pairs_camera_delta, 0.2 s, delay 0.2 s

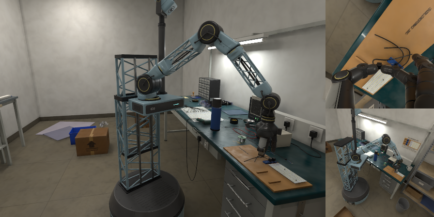R 525 235 966, 0 97 25, 65 -19 73, 6, tips 0 -17 159, 30 95 176, 0 12 160, -30 95 176. Base. Camera 548, 0 -97 -25

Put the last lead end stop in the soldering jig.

position x=+2 y=-5 z=+19 rotation rx=+0.0 ry=+35.7 rz=+9.0 grip=-6 thumb thumb_x=+0 thumb_y=+10 thumb_z=-5 index index_x=+0 index_y=+0 index_z=+0 middle middle_x=+0 middle_y=-14 middle_z=-8 ring ring_x=+0 ring_y=+0 ring_z=+0
